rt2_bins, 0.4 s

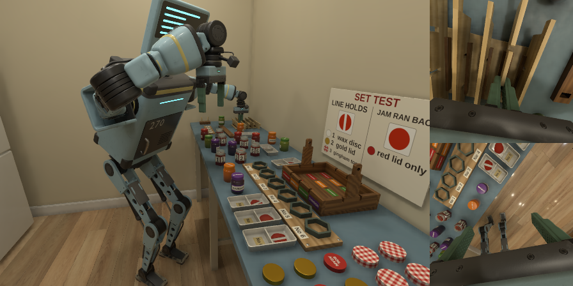R 489 -192 342, 0 0 -100, 0 -100 0, 110. L 185 813 43, 0 0 -100, -77 -64 0, 5. Base. Camera 843 -827 460, -45 83 -32, 88 48 -1

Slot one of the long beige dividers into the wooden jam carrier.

0 128 128 128 128 128 128 0 129 127 149 128 128 128 255 128 128 128
